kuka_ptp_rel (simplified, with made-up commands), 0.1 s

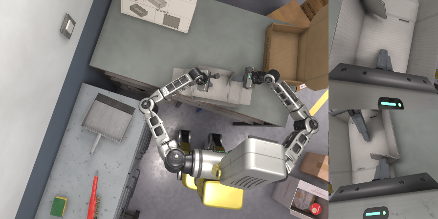R joints 72 40 -77 86 -75 62 -50, 505 -81 55, 4 64 -77, 100 -6 0, 0. L joints 63 34 -70 92 -90 69 -44, 464 44 18, -2 -55 -84, -100 6 -2, 0. Torso joints 394. Base. Camera 197 297 1256, 7 0 -100, 11 -99 1

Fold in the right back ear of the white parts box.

R: PTP_REL {A1 0.03, A2 -1.99, A3 -0.19, A4 -1.86, A5 -0.40, A6 -0.25, A7 0.02}
L: GRIP(0.1)
